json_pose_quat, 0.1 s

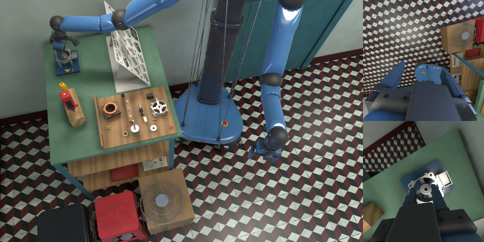R 149 -866 99, 3 -25 -97, -100 -10 0, 40. L 594 231 142, 0 0 -100, 0 -100 0, 94. Base. Camera 1103 -108 1356, -46 -3 -89, -15 99 4
{"right": {"position": [0.149, -0.866, 0.099], "rotation": [0.085, 0.735, -0.666, 0.094], "gripper": 0.040}, "left": {"position": [0.594, 0.231, 0.142], "rotation": [0.000, -1.000, 0.000, 0.000], "gripper": 0.094}, "base": [0.000, 0.000, 0.000]}

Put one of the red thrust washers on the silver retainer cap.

{"right": {"position": [0.188, -0.864, 0.127], "rotation": [0.084, 0.736, -0.666, 0.093]}, "base": [0.000, 0.000, 0.001]}
